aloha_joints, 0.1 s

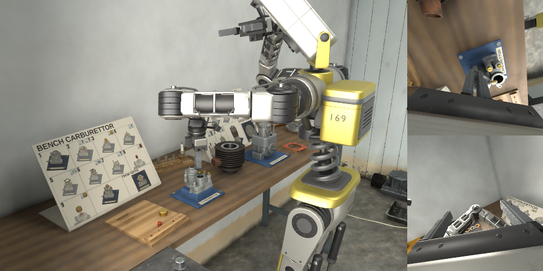R joints 82 11 -31 128 -113 71 44, 294 82 1421, 27 96 -7, 95 -27 -15, 110. L joints 90 33 -109 101 -93 71 -58, 425 121 930, 0 0 -100, -79 61 0, 8. Torso joints 485. Base. Camera -371 1106 1482, 58 -75 -33, -79 -61 -2
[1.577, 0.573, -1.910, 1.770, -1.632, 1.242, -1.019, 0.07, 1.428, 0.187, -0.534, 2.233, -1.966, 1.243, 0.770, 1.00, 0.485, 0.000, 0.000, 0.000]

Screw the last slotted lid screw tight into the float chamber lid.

[1.578, 0.573, -1.911, 1.771, -1.637, 1.242, -1.035, 0.00, 1.428, 0.186, -0.535, 2.232, -1.966, 1.243, 0.769, 1.00, 0.485, 0.000, 0.000, 0.000]
